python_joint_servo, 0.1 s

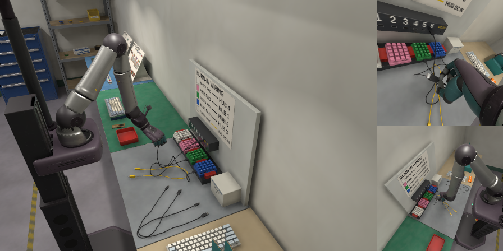R joints -20 46 4 127 71 -37 1, 441 74 964, 11 12 -99, 66 -75 -2, 0, tips 15 40 106, 19 53 108, 6 46 63, -10 43 55, -22 42 51. Torso joints 855. Base. Camera 150 -1076 1838, 31 78 -54, 92 -38 -2
arm.servo_j([-0.355, 0.797, 0.075, 2.209, 1.234, -0.637, 0.022])
arm.gripper.move(0.000)
arm.move_thumb(0.015, 0.040, 0.106)
arm.move_index(0.019, 0.053, 0.108)
arm.move_middle(0.006, 0.046, 0.063)
arm.move_ring(-0.010, 0.043, 0.055)
arm.move_little(-0.022, 0.042, 0.051)
torso.move(0.855)
base.move(0.000, 0.000, 0.000)

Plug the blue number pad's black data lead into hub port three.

arm.servo_j([-0.378, 0.830, 0.123, 2.032, 1.758, -0.735, -0.186])
arm.move_thumb(0.020, 0.060, 0.093)
arm.move_index(0.023, 0.035, 0.094)
arm.move_middle(0.007, 0.045, 0.062)
arm.move_ring(-0.010, 0.043, 0.056)
arm.move_little(-0.021, 0.042, 0.051)
